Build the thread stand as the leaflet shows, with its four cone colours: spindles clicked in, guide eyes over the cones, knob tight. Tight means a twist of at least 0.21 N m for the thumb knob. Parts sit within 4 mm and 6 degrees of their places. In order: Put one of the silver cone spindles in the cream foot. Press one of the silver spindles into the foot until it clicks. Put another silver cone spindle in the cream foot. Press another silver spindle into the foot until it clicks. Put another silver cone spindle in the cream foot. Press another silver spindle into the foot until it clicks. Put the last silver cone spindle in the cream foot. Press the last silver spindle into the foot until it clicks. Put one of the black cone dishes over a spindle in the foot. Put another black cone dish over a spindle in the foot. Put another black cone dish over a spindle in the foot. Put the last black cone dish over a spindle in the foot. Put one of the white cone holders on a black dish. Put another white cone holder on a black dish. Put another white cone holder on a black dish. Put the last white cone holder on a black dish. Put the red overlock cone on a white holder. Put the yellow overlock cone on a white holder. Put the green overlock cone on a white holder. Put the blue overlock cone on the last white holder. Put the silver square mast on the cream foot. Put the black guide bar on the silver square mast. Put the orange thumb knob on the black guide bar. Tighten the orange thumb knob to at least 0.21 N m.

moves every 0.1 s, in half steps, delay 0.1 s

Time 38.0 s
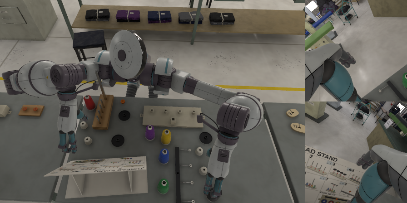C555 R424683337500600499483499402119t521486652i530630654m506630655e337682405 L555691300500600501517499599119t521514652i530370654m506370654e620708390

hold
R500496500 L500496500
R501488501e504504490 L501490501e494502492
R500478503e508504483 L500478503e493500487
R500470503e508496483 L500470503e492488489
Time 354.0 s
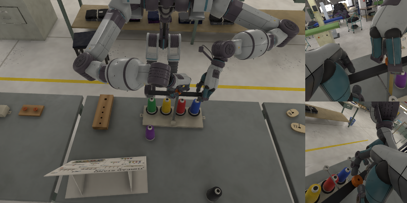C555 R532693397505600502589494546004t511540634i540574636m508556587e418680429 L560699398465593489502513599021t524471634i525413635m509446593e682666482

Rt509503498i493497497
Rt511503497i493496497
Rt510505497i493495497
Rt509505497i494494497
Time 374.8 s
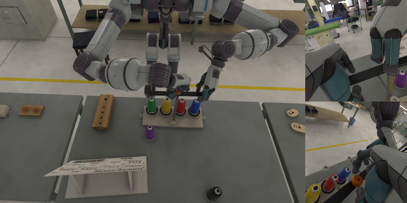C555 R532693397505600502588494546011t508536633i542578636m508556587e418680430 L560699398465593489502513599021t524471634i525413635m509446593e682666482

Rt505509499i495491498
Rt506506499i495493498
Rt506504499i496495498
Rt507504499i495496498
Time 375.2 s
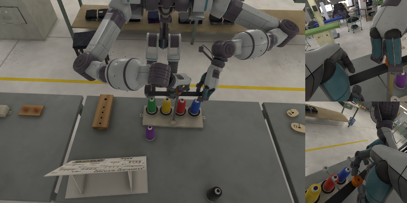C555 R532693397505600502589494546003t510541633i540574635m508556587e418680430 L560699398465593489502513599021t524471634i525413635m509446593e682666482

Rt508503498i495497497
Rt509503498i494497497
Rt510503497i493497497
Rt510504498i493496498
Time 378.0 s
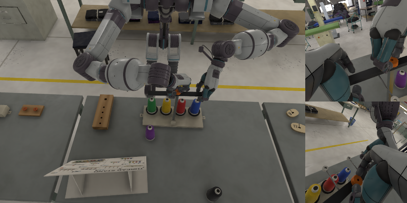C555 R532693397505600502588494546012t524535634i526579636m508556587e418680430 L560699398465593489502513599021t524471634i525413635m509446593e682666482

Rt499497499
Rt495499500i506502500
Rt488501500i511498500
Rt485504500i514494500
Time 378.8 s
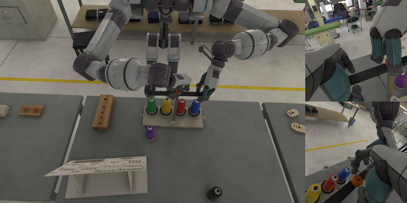C555 R532693397505600502588494546007t508539633i542576635m508556587e418680430 L560699398465593489502513599021t524471634i525413635m509446593e682666482

Rt507506499
Ri496495498
Rt507503498i495495497
Rt508503498i494496497
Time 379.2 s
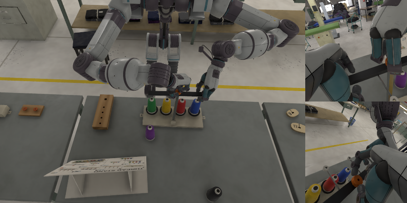C555 R532693398505600502589494546004t511541633i539575636m508556587e418680430 L560699398465593489502513599021t524471634i525413635m509446593e682666482

Rt509503498i493496497
Rt509504498i493496497
Rt510505497i494496497
Rt509505497i494494497
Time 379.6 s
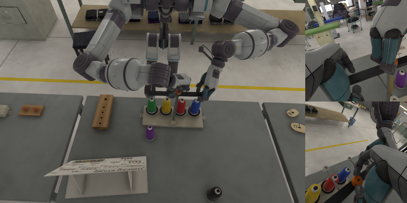C555 R532693398505600502588494546010t517537634i532579636m508556587e418680430 L560699398465593489502513599021t524471634i525413635m509446593e682666482

Rt508505497i496493497
Rt503498499i497500499
Rt501497499i500503499
Rt500497500i501504500
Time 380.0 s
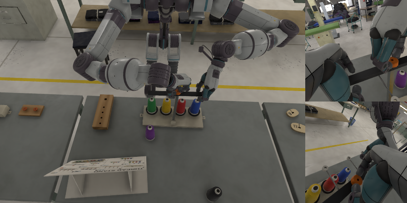C555 R532693397505600502588494546013t525535633i526581636m508556587e418680430 L560699398465593489502513599021t524471634i525413635m509446593e682666482

Rt497498500i504503500
Rt490500500i509500500
Rt485503500i513496500
Rt485505500i512494500
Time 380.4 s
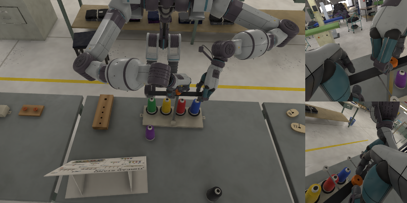C555 R532693397505600502589494546017t518533633i533584636m508556587e418680430 L560699398465593489502513599021t524471634i525413635m509446593e682666482

Rt492506500i506493499
Rt500507500i500492499
Rt505509499i496491498
Rt506508498i495492498
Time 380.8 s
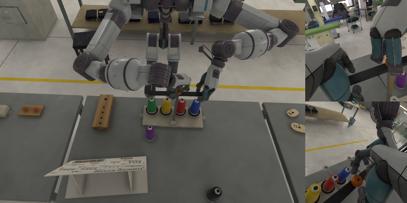C555 R532693397505600502589494546005t508540633i541574635m508556587e418680430 L560699398465593489502513599021t524471634i525413635m509446593e682666482

Rt506505499i496495498
Rt507504499i496496498
Rt508503498i495497497
R500502500t509503498i494497497
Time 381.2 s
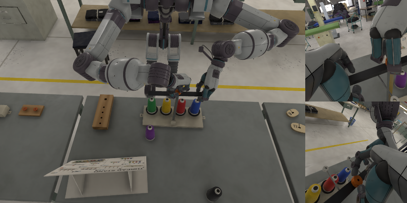C555 R532693397505600502589494546005t511540634i539574636m508556587e418680430 L560699398465593489502513599021t524471634i525413635m509446593e682666482

Rt510503497i493497497
Rt510504497i493496497
Rt510505497i494495497
Rt508505498i495494498
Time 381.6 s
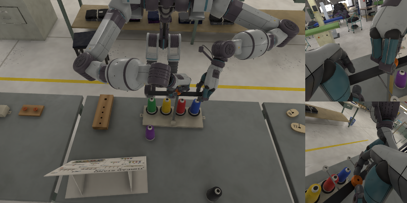C555 R532693397505600502588494546010t519537633i531580636m508556587e418680430 L560699398465593489502513599021t524471634i525413635m509446593e682666482

hold
Rt502498500i498501500
Rt501497499i499504499
Rt499497499i501504499
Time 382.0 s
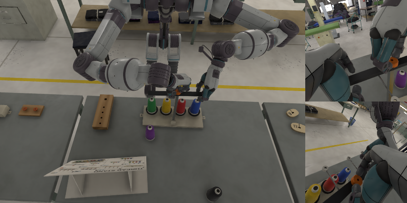C555 R532693398505600502588494546014t524535634i526581636m508556587e418680430 L560699398465593489502513599021t524471634i525413635m509446593e682666482

Rt494499500i507501500
Rt487501500i512497500
Rt485504500i514494500
Rt489505500i509493500
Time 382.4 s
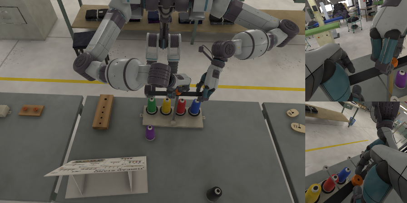C555 R532693397505600502588494546015t514534633i536582636m508556587e418680430 L560699398465593489502513599021t524471634i525413635m509446593e682666482

Rt497507500i503493499
Rt503508499i497492498
Rt506509498i495492497
Rt506505499i495494498
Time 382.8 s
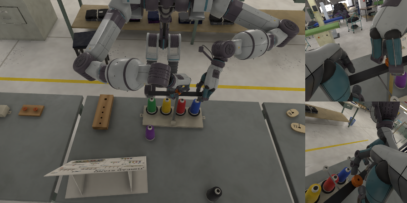C555 R532693397505600502589494546004t509541633i541574635m508556587e418680430 L560699398465593489502513599021t524471634i525413635m509446593e682666482

Rt506504499i495495498
Rt507503499i495496498
Rt508503498i494496497
Rt510503498i494497497
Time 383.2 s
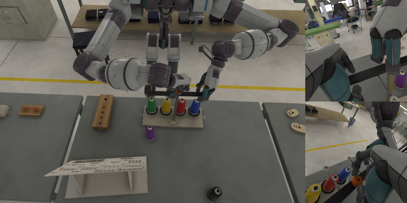C555 R532693398505600502588494546006t512539633i538575636m508556587e418680430 L560699398465593489502513599021t524471634i525413635m509446593e682666482

Rt510504497i493496497
Rt510505497i494495497
Rt508505497i494494497
Rt506505497
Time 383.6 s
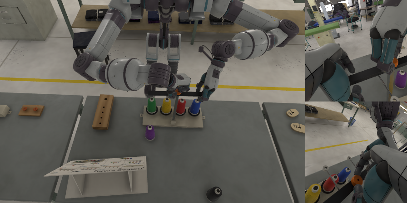C555 R532693397505600502588494546011t521537633i530580636m508556587e418680430 L560699398465593489502513599021t524471634i525413635m509446593e682666482

Rt502498500i498501500
Rt501497500i500504500
Rt500497500i501504500
Rt496498499i505502499
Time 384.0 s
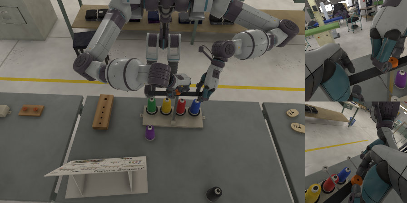C555 R532693397505600502588494546015t524534633i526582636m508556587e418680430 L560699398465593489502513599021t524471634i525413635m509446593e682666482

Rt490500500i510499500
Rt485503500i513495500
Rt486505500i511494500
Rt493506500i505493500
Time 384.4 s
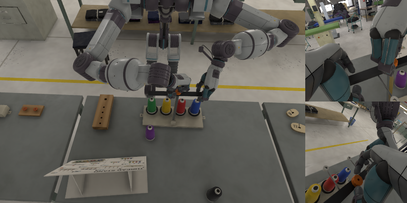C555 R532693397505600502588494546014t512534633i539581636m508556587e418680430 L560699398465593489502513599021t524471634i525413635m509446593e682666482

Rt501508499i499493498
Rt506509499i495491498
Rt507506499
Ri496495498
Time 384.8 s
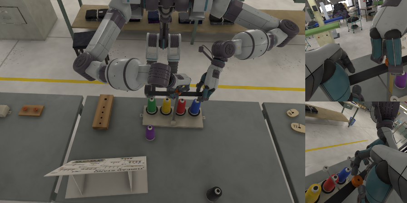C555 R532693397505600502589494546003t509541633i540574635m508556587e418680430 L560699398465593489502513599021t524471634i525413635m509446593e682666482

Rt506504498i495496497
Rt507503498i494496497
Rt509503498i494497497
Rt510503498i493496497
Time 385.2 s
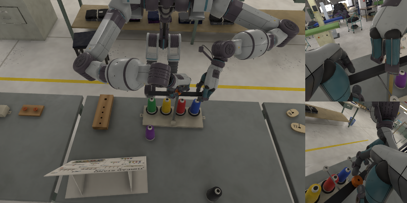C555 R532693398505600502588494546007t512539633i537576636m508556587e418680430 L560699398465593489502513599021t524471634i525413635m509446593e682666482

Rt510504498i493496497
Rt509505498i494494497
Rt508505497i496493497
Rt503499499i497500499
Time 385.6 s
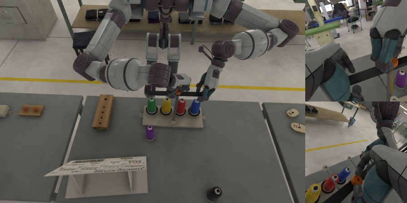C555 R532693397505600502588494546011t522536634i528580636m508556587e418680430 L560699398465593489502513599021t524471634i525413635m509446593e682666482

Rt501498499i499502499
Rt500497500i500504500
Rt498498500i503503500
Rt492499500i508500500
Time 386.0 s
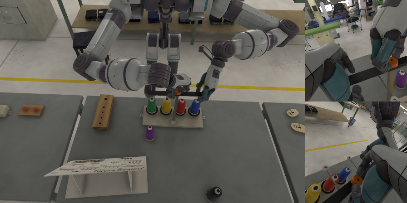C555 R532693397505600502588494546016t524533633i526583636m508556587e418680430 L560699398465593489502513599021t524471634i525413635m509446593e682666482

Rt487502500i513496500
Rt485505500i513494500
Rt491506500i508494499
Rt498507500i501493499
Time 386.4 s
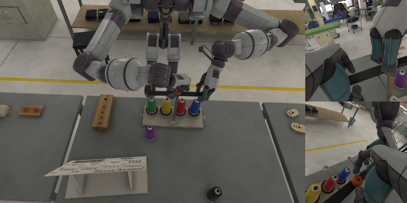C555 R532693397505600502588494546011t509536633i541579636m508556587e418680430 L560699398465593489502513599021t524471634i525413635m509446593e682666482

Rt504508499i496492498
Rt506508498i495492498
Rt506505499
Rt507504499i496495498
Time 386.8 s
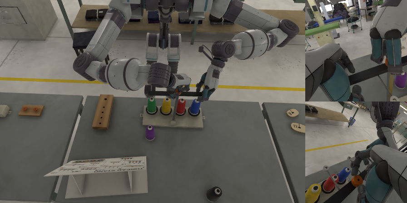C555 R532693397505600502589494546003t509542633i540574635m508556587e418680430 L560699398465593489502513599021t524471634i525413635m509446593e682666482

Rt508503498i495496497
Rt509503498i494497497
Rt510503497i493497497
Rt510504497i493496497
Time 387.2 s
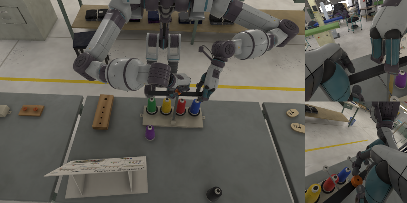C555 R532693398505600502588494546008t514538633i536577636m508556587e418680430 L560699398465593489502513599021t524471634i525413635m509446593e682666482

Rt509504497i493495497
Rt509505497i495494497
Ri497493497 Lm500500499
Rt503498500i498501500
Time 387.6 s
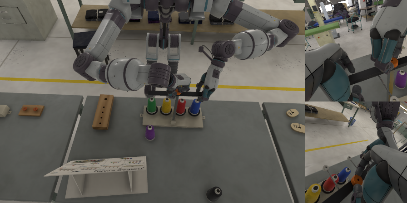C555 R532693397505600502588494546011t522536633i527580636m508556587e418680430 L560699398465593489502513599021t524471634i525413635m509446593e682666482

Rt501497500i499504500
Rt500497500i501504500
Rt495498500i506501500 Lm500500501
Rt489501500i511498500
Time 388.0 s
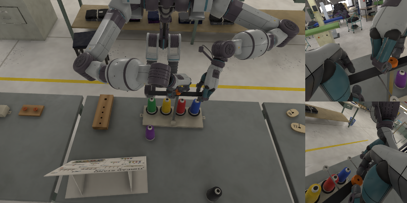C555 R532693397505600502588494546017t523533633i527584636m508556587e418680430 L560699398465593489502513599021t524471634i525413635m509446592e682666482

Rt485504500i514494500
Rt488505500i510493500
Rt495506500i504493499
Rt502508499i498493498
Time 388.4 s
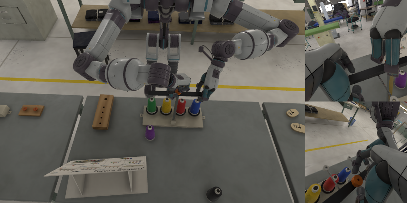C555 R532693397505600502588494546010t508537633i542578636m508556587e418680430 L560699398465593489502513599021t524471634i525413635m509446593e682666482

Rt506509498i495492497
Rt506506499
Rt506504499i495495498
Rt507503499i495496498
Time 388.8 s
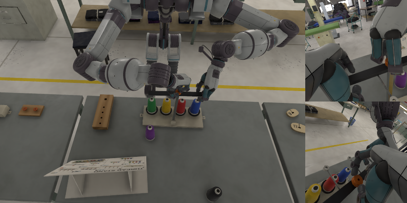C555 R532693398505600502589494546003t510541633i540574635m508556587e418680430 L560699398465593489502513599021t524471634i525413635m509446593e682666482

Rt508503498i494496497
Rt510503498i494496497
Rt510503497i493496497
Rt511504498i493495497
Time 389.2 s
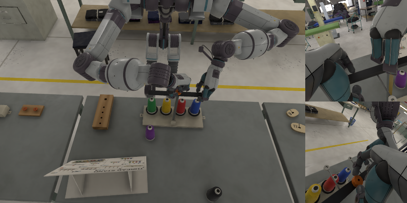C555 R532693398505600502588494546009t514538633i535577636m508556587e418680430 L560699398465593489502513599021t524471634i525413635m509446593e682666482

Rt510505498i494495497
Ri496494497
Rt505505498
Rt503502498i499498498
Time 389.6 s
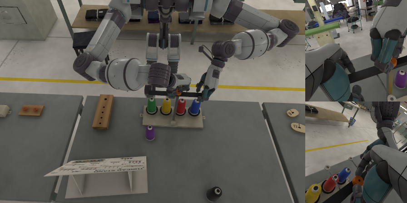C555 R532693398505600502588494547011t522536633i527579636m508556587e418680430 L560699398465593489502513599021t524471634i525413635m509446593e682666482

Rt502498499i499504499
Rt502496500i500505500
Ri500504500
hold
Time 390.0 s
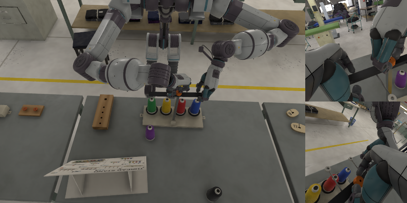C555 R532693397505600502588494546016t524533633i527583635m508556587e418680430 L560699398465593489502513599021t524471634i525413635m509446593e682666482

hold
hold
Rm500500501
Rt500499500i499501500m500499505
Rm500499506
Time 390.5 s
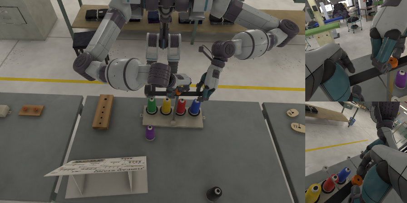C555 R532693397505600502589494546018t524532633i526585635m508555588e418680430 L560699398465593489502513599021t524471634i525413635m509446593e682666482

Rt500502500i499498500m500499505 Lt500498500i500501500
Rt500505500i500495500 L501500498t500495500i500505501
L501500496
Ri501495500 L499500496t500496500i501505500
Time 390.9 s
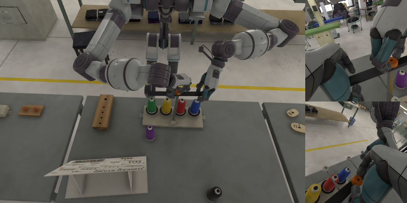C555 R532693398505600502589494546013t524535633i526582636m508554593e418680430 L560699397465593489502513599016t524467634i525417636m509446593e682666482

Rt500500499i501497499 Li501506500
Rt501507497i502491496m500500497 L501500498
Rt502515493i503485492m500499496 Lt500502499i500501499m500500499
Rt502518492i503483491 Lt501496497i501505496m500500497
